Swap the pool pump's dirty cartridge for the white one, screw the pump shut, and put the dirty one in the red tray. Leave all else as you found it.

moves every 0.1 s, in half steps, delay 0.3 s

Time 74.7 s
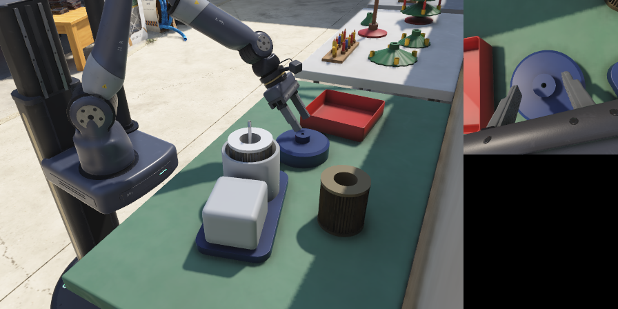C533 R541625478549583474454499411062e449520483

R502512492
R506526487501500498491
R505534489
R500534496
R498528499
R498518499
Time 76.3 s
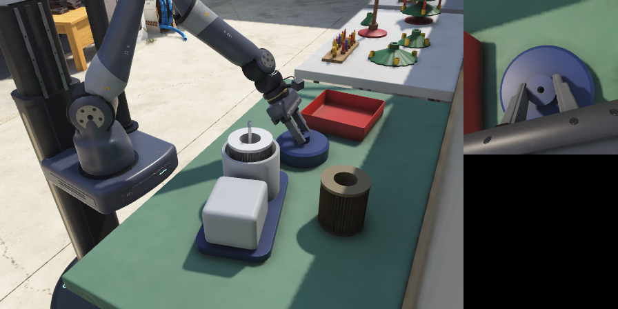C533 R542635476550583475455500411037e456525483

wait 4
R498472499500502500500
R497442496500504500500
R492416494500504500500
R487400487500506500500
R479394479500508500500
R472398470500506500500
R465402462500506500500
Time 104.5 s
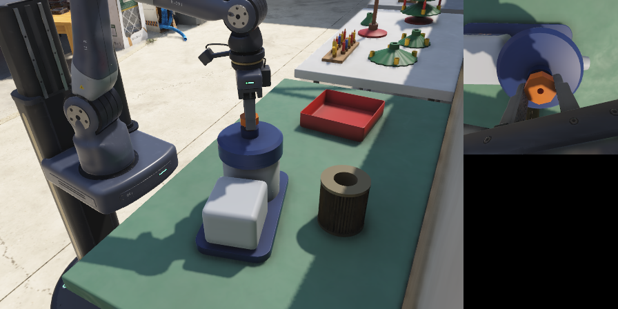C533 R503599436500600500507500600038e430513466

R496500503503610499500
R496500503503610499500
R496500503503612499500
R496500503503612499500
R496500503501612498500
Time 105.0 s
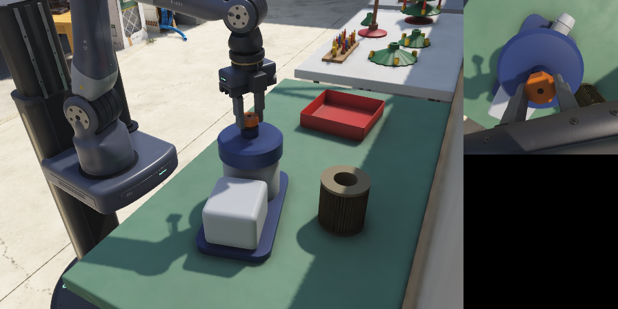C533 R503599436499600499594501533038e430513466

R498500504501608498500
R499500502501610498500
R499500502501612498500
R499500502501610498500
R499500502501612498500
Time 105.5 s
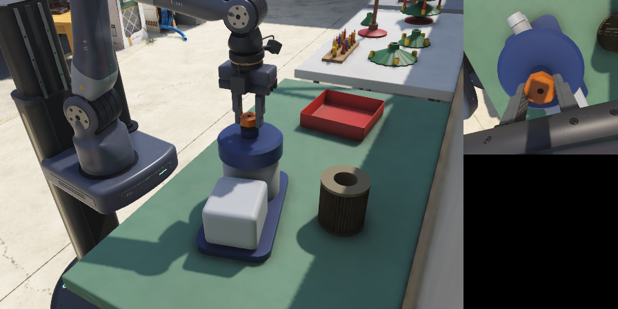C533 R503599436499600500576501435038e430513466

R499500502501602498500
R499500502501562498500
R500500500501522498500
hold
hold
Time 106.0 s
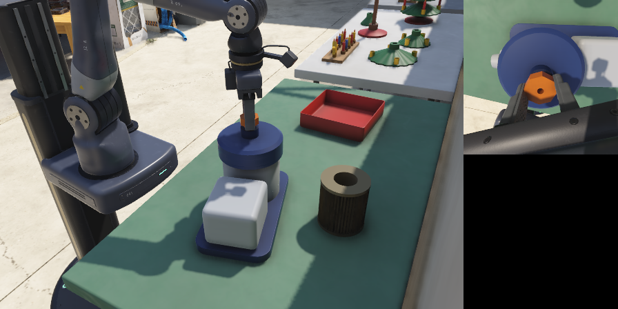C533 R503599436499600500496500400038e430513466

R500500500499500497512
hold
hold
hold
R498498499500476500500
R498498499500436500500
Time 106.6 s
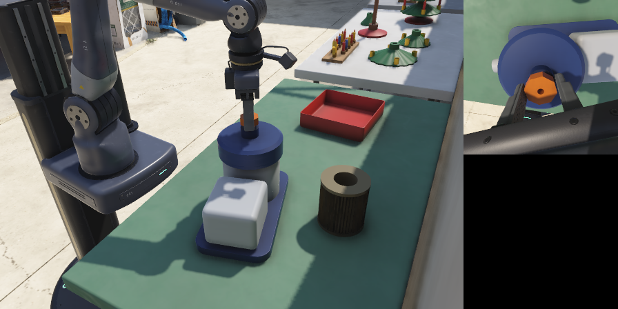C533 R503599436500600500494500400050e430513466

R498500499500408500500
R497500501500398500500
R497500501500396500500
R498498499500396500500
R498498499500396500500
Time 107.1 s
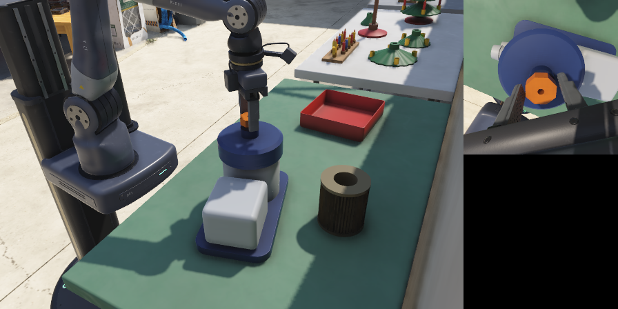C533 R503599436500600500545500410050e430513466

R500500500501396498500
R500500500501398498500
R498498499498398499500
R498498499498396499500
R498500499500398500500
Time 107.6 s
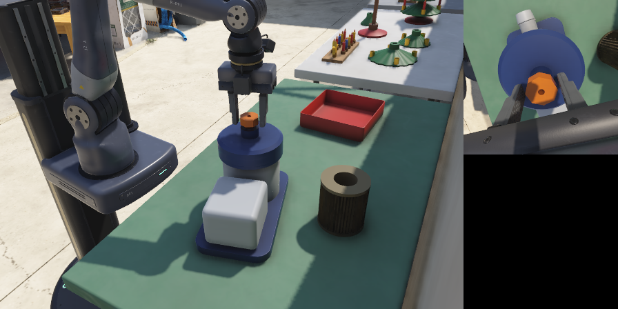C533 R503599436500600501599500487050e430513466

R498500499500398500500
R498500499498396499500
R497498501498396499500
R497498501500398500500
R498498499500396500500
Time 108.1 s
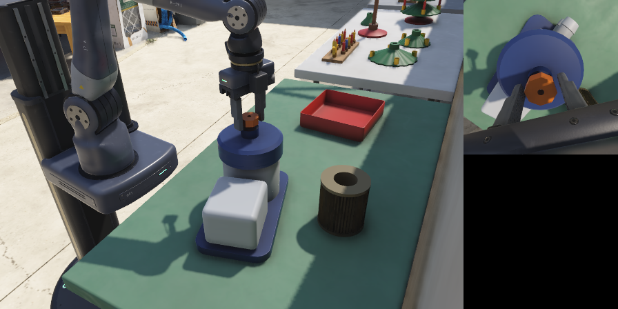C533 R503599436500600500573500568050e430513466

R499500497498396499500
R498500499498396499500
R499500502500398500500
R499498502500396500500
R498498499498398499500
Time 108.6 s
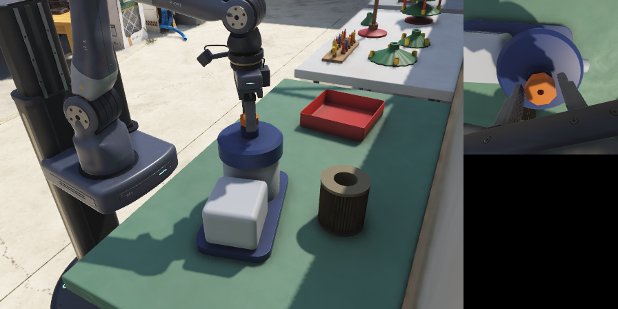C533 R503599436500600500474500597050e429513466

R498498499498396499500
R498500499500398500500
R498500499500398500500
R498500499498396499500
R498498499498396499500
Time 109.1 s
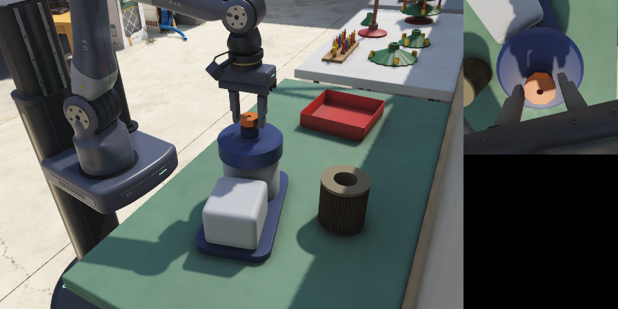C533 R503599436500600500405500532050e430513466

R498498499500398500500
R498500499500420500500
R498500499500462500500
hold
hold
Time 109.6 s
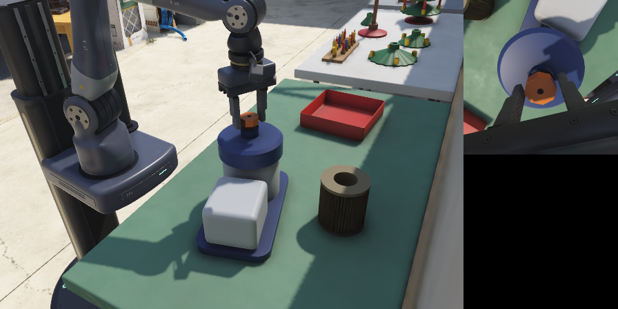C533 R503599436500600500420500441050e430513466

R500500500500500500460
R500500500500500500460
R497498501500500500460
R497498501500500500460
hold
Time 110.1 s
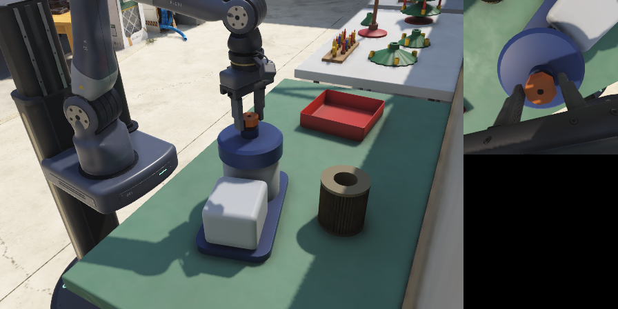C533 R503599436499600500426500433044e430513466

hold
R497498501501526498500
R497498501501570498500
R497498501500600500500
R497498501500610500500
R497498501501612498500
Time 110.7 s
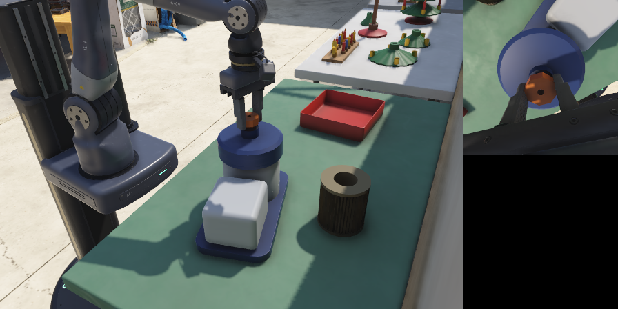C533 R503599436499600500417500445038e430513466

R497498501501612498500
R497498501501612498500
R497498501501612498500
R497498501501610498500
R497498501501612498500
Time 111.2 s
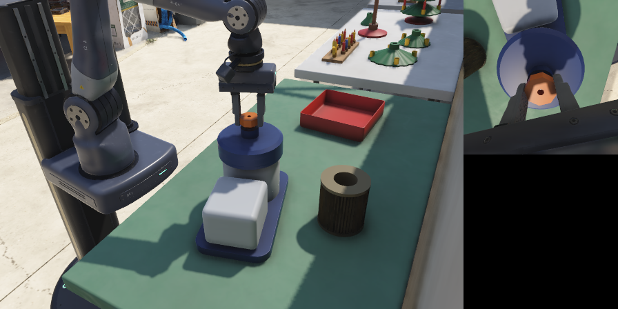C533 R503599436500600500410500544038e430513466

R497498501503610499500
R497498501501610498500
R497498501501610498500
R497498501501610498500
R497498501501610498500
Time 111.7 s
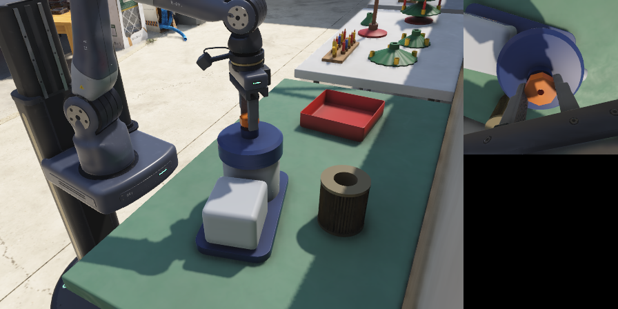C533 R503599436499600500482500598038e430513466

R497498501501610498500
R497498501501610498500
R497498501501610498500
R497498501501612498500
R497498501501610498500
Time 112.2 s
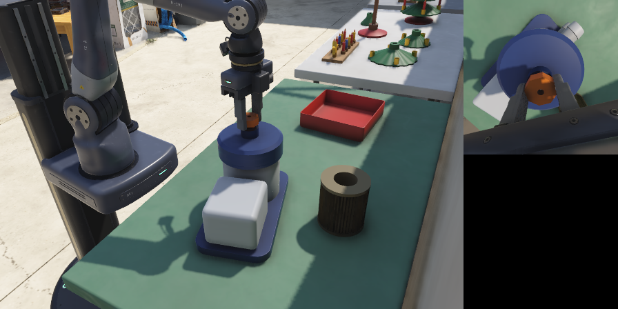C533 R503599436499600500577501564038e430513466

R497498501501610498500
R497498501501612498500
R497498501501610498500
R497498501501610498500
R497498501501612498500
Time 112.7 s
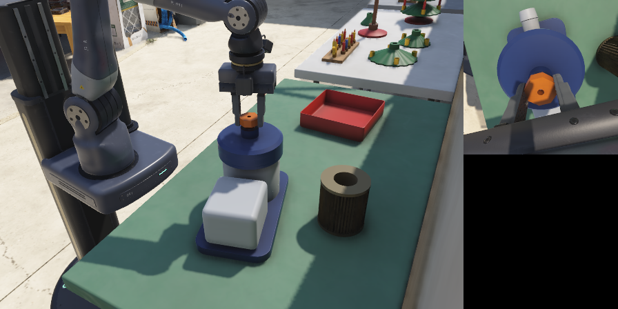C533 R503599436499600500590501456038e430513466

R497498501501610498500
R497498501501584498500
R497498501501540498500
hold
hold
